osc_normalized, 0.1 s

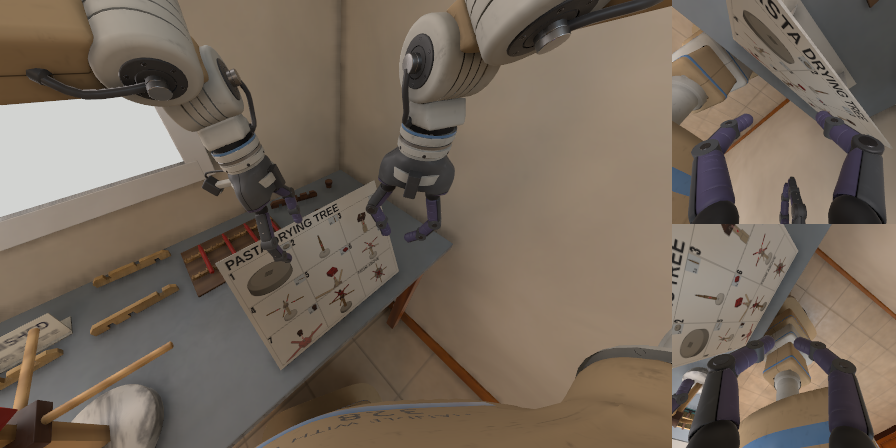R 310 -199 335, 0 0 -100, -61 -79 0, 22, tips 0 -19 146, 0 19 146. L 374 -28 314, -11 -26 -96, 93 -37 0, 74, tips 0 46 146, 0 -45 147. Base. Camera 99 -26 612, 67 -21 -72, -29 -96 0

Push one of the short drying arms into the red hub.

[0.001, -0.006, -0.001, 0.004, 0.000, 0.000, 0.64, 0.000, 0.000, 0.000, 0.000, 0.000, 0.000, 0.002, -0.006, 0.000, 0.004, 0.000, 0.000, -0.17, 0.000, 0.000, 0.000, 0.000, 0.000, 0.000, 0.073, -0.094, 0.001]
